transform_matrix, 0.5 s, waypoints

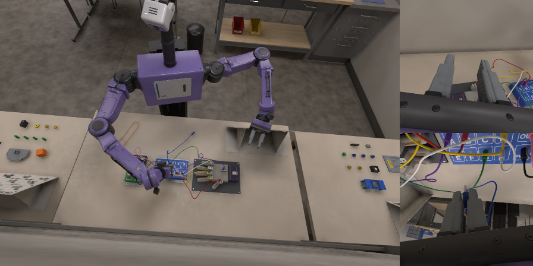R 510 -79 989, -46 40 -79, -31 -91 -28, 10. L 514 351 1118, 81 -54 -24, -55 -83 0, 36. Base. Camera 837 -43 1960, -45 14 -88, 20 98 6
right matrix: 0.832 -0.307 -0.463 0.510 -0.112 -0.909 0.402 -0.079 -0.544 -0.283 -0.790 0.989; gripper: 0.010
left matrix: 0.200 -0.553 0.809 0.514 -0.136 -0.833 -0.536 0.351 0.970 -0.003 -0.242 1.118; gripper: 0.036
base: 0.000 0.000 0.000

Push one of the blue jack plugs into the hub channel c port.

right matrix: 0.683 -0.494 -0.538 0.519 -0.384 -0.870 0.310 -0.091 -0.621 -0.005 -0.784 0.886; gripper: 0.000
left matrix: 0.200 -0.553 0.808 0.514 -0.136 -0.833 -0.536 0.351 0.970 -0.003 -0.242 1.118
